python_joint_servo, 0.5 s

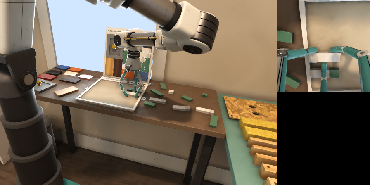R joints 51 54 -83 118 58 -79 2, 448 -222 18, 0 0 -100, 44 90 0, 41, tips 0 -25 199, 23 13 199, -26 15 200. Torso joints 460. Base. Camera -345 -524 477, 84 28 -47, 34 -94 5
arm.servo_j([0.896, 0.946, -1.452, 2.066, 1.008, -1.385, 0.035])
arm.gripper.move(0.041)
arm.move_thumb(0.000, -0.025, 0.199)
arm.move_index(0.023, 0.013, 0.199)
arm.move_middle(-0.026, 0.015, 0.200)
torso.move(0.460)
base.move(0.000, 0.000, 0.000)

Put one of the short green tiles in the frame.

arm.servo_j([0.811, 1.026, -1.475, 2.190, 0.735, -1.285, 0.132])
arm.gripper.move(0.044)
arm.move_thumb(0.000, -0.028, 0.199)
arm.move_index(0.025, 0.014, 0.200)
arm.move_middle(-0.024, 0.014, 0.200)
